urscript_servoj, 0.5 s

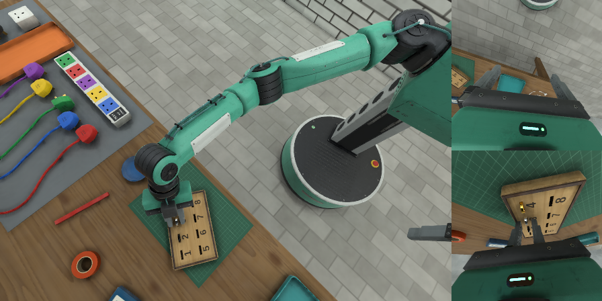R joints 70 41 -42 43 78 -83 -54, 805 -496 43, 35 37 -86, -73 68 -1, 22. L joints 117 11 -93 80 -65 96 -111, 577 -32 273, 0 0 -100, 0 100 0, 110. Torso joints 458. Camera 786 -412 660, -34 -13 -93, -55 83 9
servoj([1.2303, 0.7158, -0.7332, 0.7440, 1.3689, -1.4405, -0.9503]) # right
rq_move(205) # right
servoj([2.0341, 0.1920, -1.6293, 1.3891, -1.1306, 1.6820, -1.9325]) # left
rq_move(0) # left
set_torso([0.458])

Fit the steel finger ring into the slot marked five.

servoj([1.2285, 0.7155, -0.7323, 0.7423, 1.3696, -1.4398, -0.9518]) # right
rq_move(255) # right
